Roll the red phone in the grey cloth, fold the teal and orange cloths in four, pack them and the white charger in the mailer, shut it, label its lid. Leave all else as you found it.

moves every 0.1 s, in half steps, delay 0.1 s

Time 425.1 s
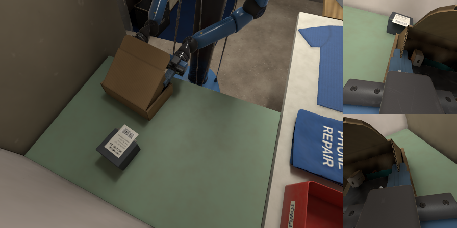C562 R436647398441518421421509561004e489607516 L487647364448518417415491552002e588612442

R500500500
hold
hold
R500498500 L500498502
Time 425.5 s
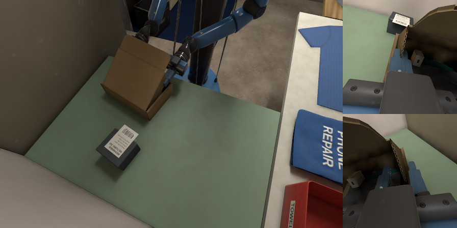C562 R436647398441517421421509561034e489607516 L487647364448518417415491551002e588612442

hold
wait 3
R507498512506498504500
R512496523512496507500
R518492533519492509500
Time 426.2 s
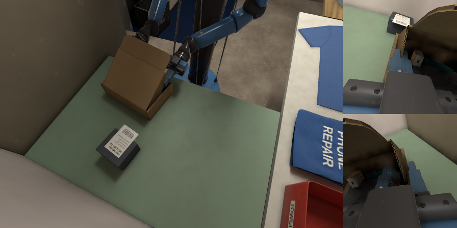C562 R437647400441519421420506560034e489606519 L487647364448518417415491551002e588612442

R522488537523488513500
R520488537523488515500
R516488531525490514500
R516488525525490514500
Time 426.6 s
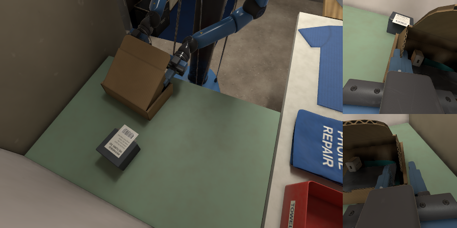C562 R441645407445526420417491554034e492602526 L487647364448518417415491551002e588612442

R515486521525488516500
R513484519525488516500
R513484517525488514500
R515484517525488514500
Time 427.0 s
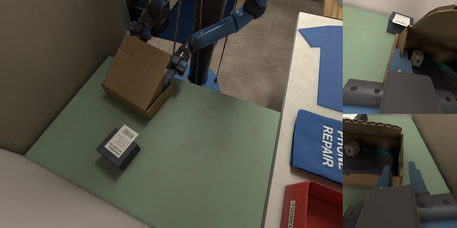C562 R444642412448535422415472544034e492599532 L487647364448518417415491551002e588612442

R513482515525488516500
R513482513525488516500
R513482511525488514500
R511480509525488514500
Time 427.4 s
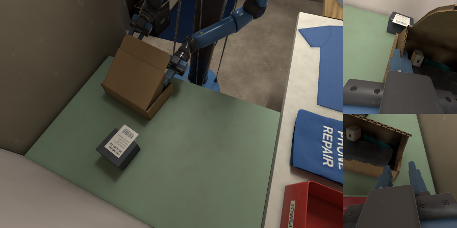C562 R447638415451544425416455529034e491596536 L487647364448518417415491551002e588612442

R510480507523488515500
R510482505523486517500
R508482503523486517500
R508478499521484517500
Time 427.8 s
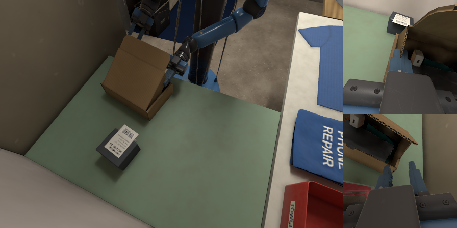C562 R449634417452552429420441511034e488596538 L487647364448518417415491551002e588612442

R508476499519484517500
R508476499517484517500
R510476497517482517500
R510476497519482517500
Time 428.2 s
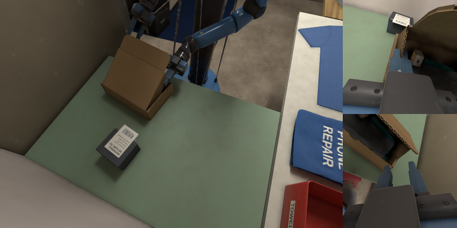C562 R451629417454556431429430490034e486596537 L487647364448518417415491551002e588612442

R510476497519482517500
R512478497517482517500
R512480497517484517500
R514482495519484519500
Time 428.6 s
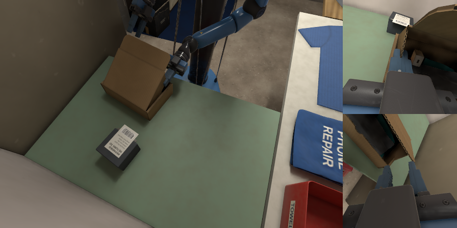C562 R454624416456560433442424470034e482598534 L487647364448518417415491551002e588612442

R514484493517482519500
R513488485511484521500
R513488479505484522500
R509490477501488520500
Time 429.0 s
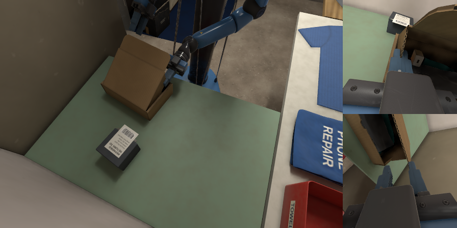C562 R457620414455560434458420456034e477601530 L487647364448518417415491551002e588612442

R505494484499492514500
R503498490
R502498498500498502500
hold
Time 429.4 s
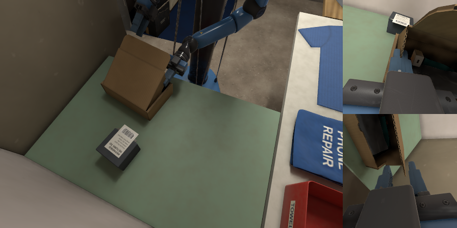C562 R458620411454556432468417454034e476601529 L487647364448518417415491551002e588612442

hold
R496502494
R493506486
R491510481
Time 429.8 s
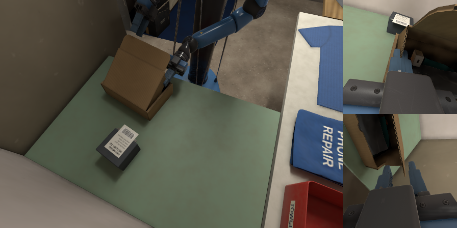C562 R457620410454556432468417454034e477602528 L487647364448518417415491551002e588612442

R489512479498500500500
R486512477
R486512477
R491508481
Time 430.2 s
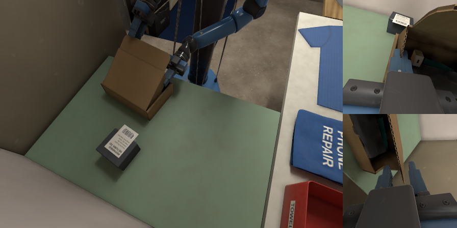C562 R455623405454556431468417454034e480604523 L487647364448518417415491551002e588612442

R493506488500500502500
R498502494
hold
R500500500
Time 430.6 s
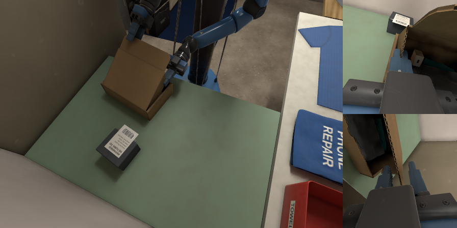C562 R453624402453555431469417454034e481605522 L487647364448518417415491551002e588612442

hold
R500500500500500500466
hold
hold
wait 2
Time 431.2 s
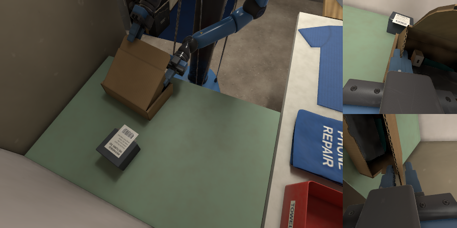C562 R453624402453555431469417454009e481605521 L487647364448518417415491551002e588612442

hold
hold
hold
R500498500 L500498500500500502516
hold
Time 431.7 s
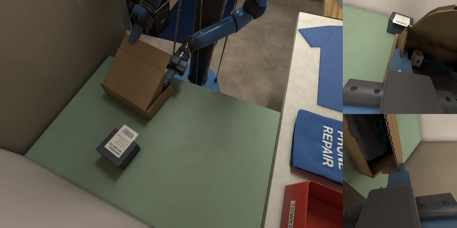C562 R454624402453556431469417454002e481605521 L487647364448518417415491551002e588612442

hold
hold
hold
hold
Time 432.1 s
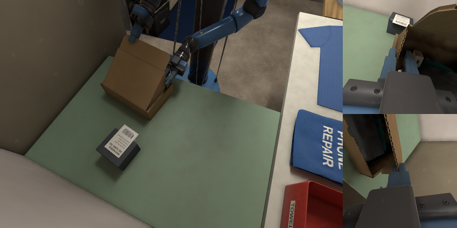C562 R453624402453555431469417454002e481605521 L487647364448518417415490551018e588612442

hold
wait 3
L511498517
L520496535498500498500
L524492537498502494500
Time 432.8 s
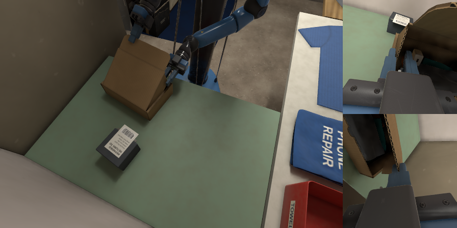C562 R453624402453555431469417454002e481605522 L489647367448518416415491551018e591612443

L524488527497504490500
L525488508497506482500
L528488492494508474500
L533486486494510470500
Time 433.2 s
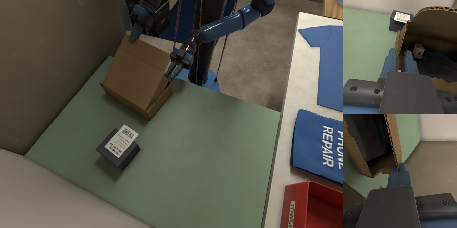C562 R453624402453555431469417454002e481605522 L494645370447522418416501554018e596610444

L537486484494510468500
L537486482492510468500
L535484482492512470500
L529484484494512470500
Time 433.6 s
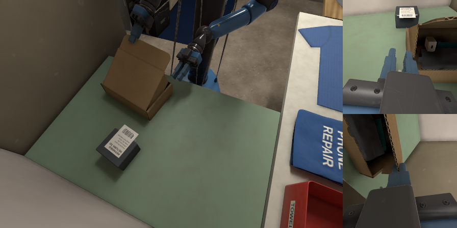C562 R453624402453555431469417454002e481605522 L503641366446531421425525561018e602608452

L523484488494510468500
L511486491496512470500
L504486494500516472500
L497484492502518472500
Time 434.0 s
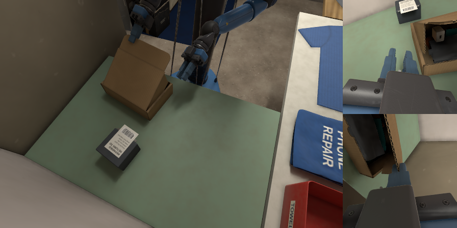C562 R453624402453555431469417454002e481605522 L506638364447541426439542567018e601608455

L493484490504518474500
L491484487506520474500
L491482485506520474500
L491482483504520474500
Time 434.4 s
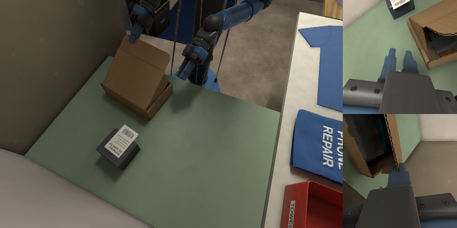C562 R453624402453555431469417454002e481605522 L505635362446553434456548575018e596609454

L491484481504520474500
L491482479506520474500
L491484479506520474500
L491486479506520474500
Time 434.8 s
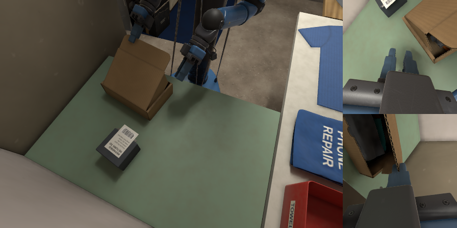C562 R453624402453555431469417454002e481605522 L502631357449567446481552583018e584612445

L491490479506518474500
L491492479506518474500
L491494481506520476500
L483496485511522479500
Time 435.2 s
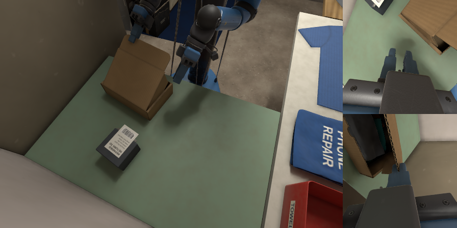C562 R454624402453555431469417454002e481605522 L500629352456579457504549587018e574612434

L471498490515522483500
L454498497517522487500
L440500504517524487500
L428498509519524487500
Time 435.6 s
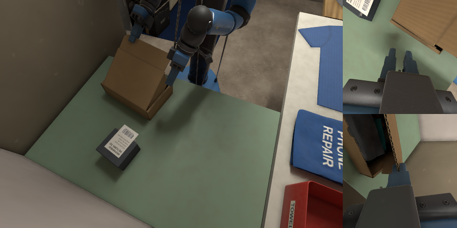C562 R454624402453555431469417454002e481605522 L491629351460588474524537590018e563610421

L423498513519524487500
L423500515517524487500
L425500517517524487500
L433500516515520489500
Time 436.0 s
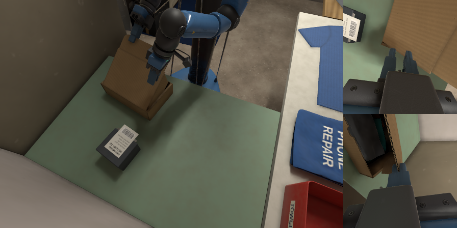C562 R454624402453555431469417454002e481605522 L474629354467594494544521587018e547602409

L439504516515514489500
L445516516513510491500
L447526513512508493500
L449536515512506493500
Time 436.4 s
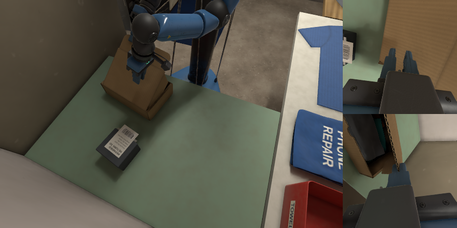C562 R454624402453555431469417454002e481605522 L461632358474596507553508584018e536595403

L451538515510506493500
L461534513508506494500
L474524508506504496500
L488510505
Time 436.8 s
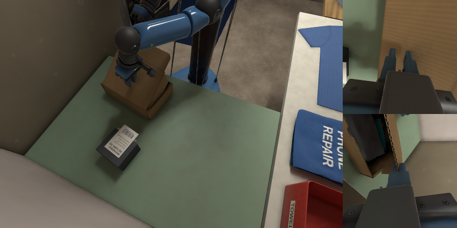C562 R454624402453555431469417454002e481605522 L452640360479597514557500582018e528588400

hold
hold
hold
R500502502494502502500 L500502500
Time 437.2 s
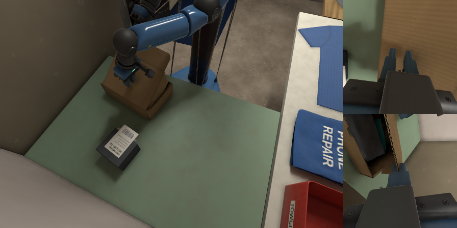C562 R454624402453555431469417454002e481605522 L452640361479597514557500582018e528588400

R502504502490502505500
R502506504487500509500
R502508504483500511500
R502508504481500511500 L502500500
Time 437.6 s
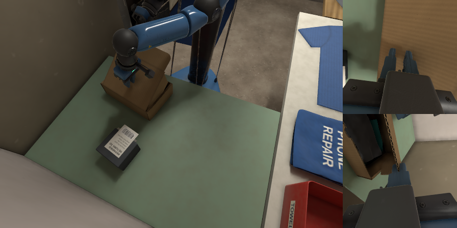C562 R454625403449545426474411463002e478603526 L452640361479597514557500582018e528588400

R502506502481500513500
R502506502481500513500 L500502500
R502506502481500513500
R500508500479500513500
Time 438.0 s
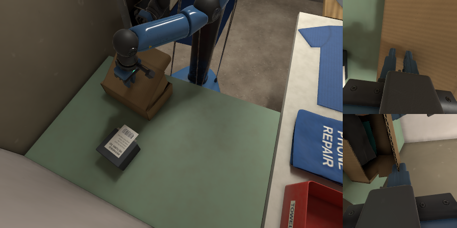C562 R454627404446530422483405475002e475601529 L452641361479597514557500582018e528588400

R500506500479500513500 L500500500
R500506500479500513500
R500506500479500513500 L500502500
R500506500479500513500
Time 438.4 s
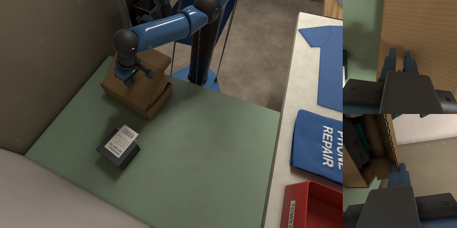C562 R454629404444513418493401490002e473602528 L452641361479597514557500582018e528588400

R500506500479500513500
R500506500479500513500 L500500500
R500506498481500513500
R500506498481500513500 L500502500
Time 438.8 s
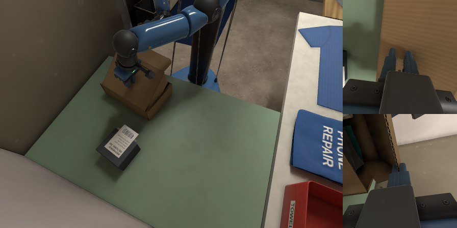C562 R454631404444496418502400504002e473603525 L452641361479597514557500582018e528588400

R500506500479500513500
R500506498479502513500 L502502500
R498506498479502513500
R498506498479500513500
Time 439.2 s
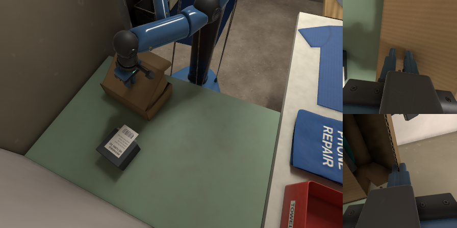C562 R454632403445478420512402518002e475606519 L452642360479597514557500582018e528588400

R498508500481500513500 L500500500
R498508498481500513500
R498506498479500513500 L500502500
R500506498479500513500
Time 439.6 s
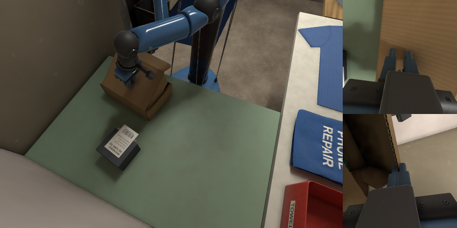C562 R454634403448464423520407530002e478608514 L452642360479597514557500582018e528588400

R500506496479502513500
R498506496481502513500 L500502502
R498506496481500513500
R498504498485500509500
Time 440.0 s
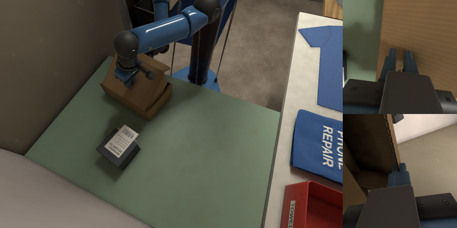C562 R454636402452448429529414543002e480611503 L452642360479597514557500582018e528588400

R498502498488500507500
hold
hold
hold
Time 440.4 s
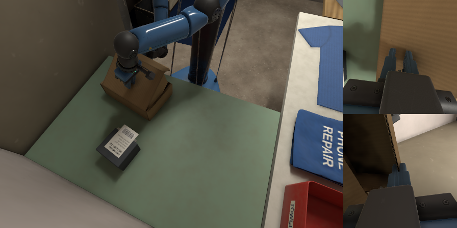C562 R453637402454442433533419548002e481612496 L452642361479597514557500582018e528588400

R500498500
hold
hold
R500498500498500500534
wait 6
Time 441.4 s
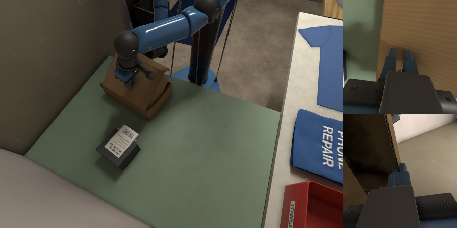C562 R453636402454442433533419548016e481612496 L452642361479597514557500582018e528588400

hold
hold
hold
R498504498
R496510494
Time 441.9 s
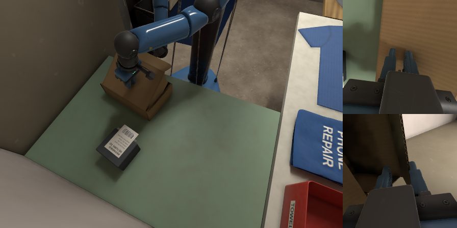C562 R453636402454441433533419549036e481612495 L452643361479597514557500582018e528588400

R493514490
R493516488
R494512492500502500500
hold
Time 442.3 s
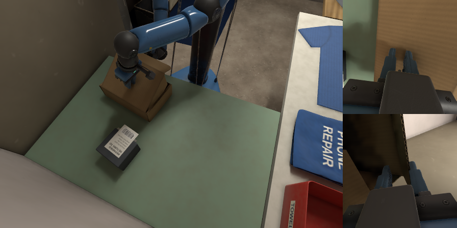C562 R452639400454441433533419549036e481612491 L452642361479597514557500582018e528588400

R500502498 L500500500
hold
hold
R500502498504500498500
